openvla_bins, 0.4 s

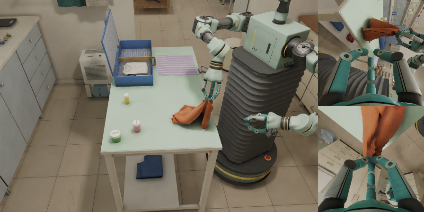R 249 -40 1260, -13 93 35, 98 7 20, 1, tips 0 -8 147, 7 5 148, -7 5 147. L 434 72 1235, -79 -4 61, -54 -42 -73, 16, tips 0 16 147, 14 -8 147, -13 -8 146. Base. Camera 1855, -1 -75 -66

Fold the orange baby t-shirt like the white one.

102 122 134 128 137 138 82 128 128 128 128 128 128 128 128 128 128 128 128 128 128 128 27 128 128 128 128 128 128 128 128 128 116 117 142
